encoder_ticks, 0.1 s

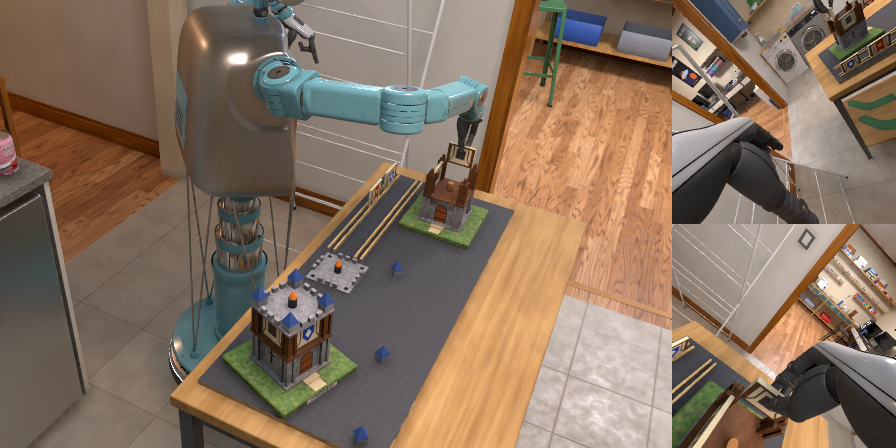R joints 114 55 -115 95 106 -42 -7, 550 -249 228, -1 3 -100, 76 65 1, 3, tips 15 37 125, 24 55 126, 7 56 125. L joints -26 51 60 141 85 -91 -4, 288 392 234, 0 0 -100, -92 39 0, 64, tips 15 8 124, 15 -100 126, 6 -43 74. Torso joints 336. Base. Camera -339 -1626 1059, 30 76 -57, 94 -32 7
3348,2678,743,3124,3253,1565,1966,3,15,37,125,24,55,126,7,56,125,1748,2625,2736,3649,3019,1018,2007,64,15,8,124,15,-100,126,6,-43,74,336,0,0,2048

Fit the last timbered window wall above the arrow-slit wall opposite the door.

3344,2677,742,3124,3250,1569,1967,0,18,48,121,23,48,124,6,51,122,1747,2625,2736,3649,3019,1018,2007,64,15,7,124,15,-101,126,6,-43,74,336,0,0,2048
